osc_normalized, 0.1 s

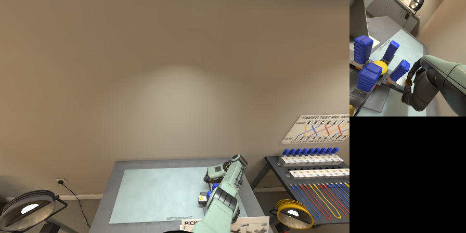R 570 -226 111, 0 1 -100, 3 100 1, 8, tips 20 38 129, 25 75 131, 8 54 90, -13 49 79. Base. Camera 118 6 1010, 80 5 -60, 7 -100 0

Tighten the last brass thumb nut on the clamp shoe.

[0.000, 0.000, 0.000, 0.000, 0.000, 0.000, 0.92, 0.003, -0.018, 0.004, -0.003, 0.018, 0.004, 0.000, 0.000, 0.000, 0.000, 0.000, 0.000, 0.000, 0.000, 0.000]
